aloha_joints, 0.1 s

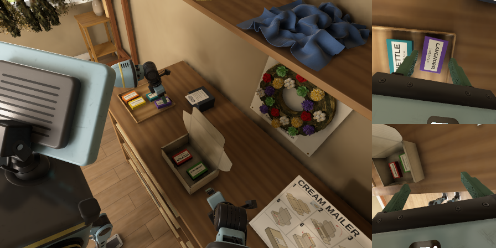R joints 139 65 -117 114 101 -56 48, 503 -271 172, 27 36 -89, -1 -93 -37, 110. L joints 100 42 -77 59 77 -73 8, 672 395 60, 25 -3 -97, -13 -99 -1, 67. Torso joints 427. Base. Camera 251 -404 946, 37 50 -78, 82 -57 3
[1.750, 0.737, -1.352, 1.023, 1.348, -1.272, 0.142, 0.60, 2.420, 1.136, -2.035, 1.983, 1.771, -0.972, 0.832, 1.00, 0.427, 0.000, 0.000, 0.000]

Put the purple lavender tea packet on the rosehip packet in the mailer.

[1.730, 0.727, -1.386, 1.004, 1.357, -1.223, 0.150, 0.56, 2.419, 1.136, -2.035, 1.983, 1.771, -0.972, 0.832, 1.00, 0.428, 0.000, 0.000, 0.000]
